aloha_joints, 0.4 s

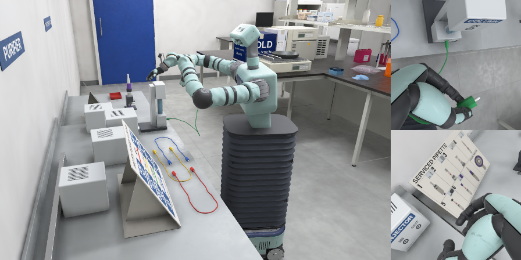R joints 72 77 -52 96 -124 61 -74, 639 -271 1106, 46 74 -48, 61 -66 -44, 15, tips 14 20 91, 14 59 92, 5 36 62. L joints 85 48 -47 112 -99 81 -69, 396 -53 1154, -39 -89 -25, -46 -4 88, 3, tips 14 -27 104, 13 -49 106, 5 -38 53. Torso joints 244. Base. Camera 457 1677 1582, -6 -92 -39, -100 6 1
[1.483, 0.834, -0.824, 1.957, -1.723, 1.410, -1.200, 0.04, 0.014, -0.027, 0.104, 0.013, -0.049, 0.106, 0.005, -0.038, 0.053, 1.264, 1.335, -0.910, 1.683, -2.164, 1.061, -1.291, 0.19, 0.014, 0.020, 0.091, 0.014, 0.059, 0.092, 0.005, 0.036, 0.062, 0.244, 0.000, 0.000, 0.000]

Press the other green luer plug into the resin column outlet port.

[1.482, 0.834, -0.824, 1.956, -1.724, 1.409, -1.195, 0.00, 0.015, -0.034, 0.103, 0.014, -0.042, 0.104, 0.005, -0.038, 0.053, 1.262, 1.336, -0.910, 1.683, -2.164, 1.059, -1.288, 0.19, 0.014, 0.020, 0.091, 0.014, 0.059, 0.092, 0.005, 0.037, 0.062, 0.244, 0.000, 0.000, 0.000]
